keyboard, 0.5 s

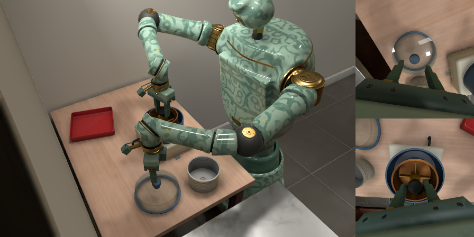R -85 760 945, 0 100 0, -74 0 68, 44. L -104 803 663, -1 100 1, 5 -1 100, 56. Base. Camera 1695, -2 65 76, 100 3 0

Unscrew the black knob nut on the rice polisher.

R> r1 e23
